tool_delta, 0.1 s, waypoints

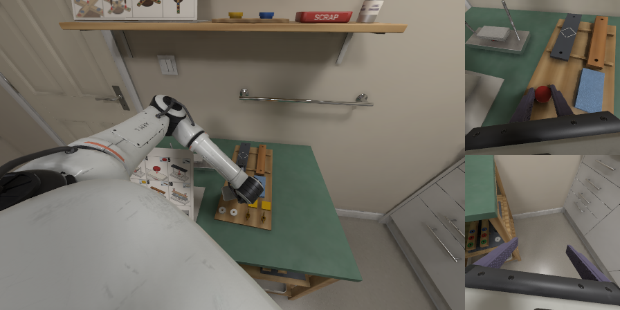R 483 587 -81, 38 71 60, 85 0 -53, 128. L 4 569 406, -17 80 58, 96 0 28, 42. Base. Head 42 42. Camera 1377, 0 67 74, 100 0 0

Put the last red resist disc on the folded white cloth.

R500500500499502500500 L509500492500500500491 B500500500 E500500
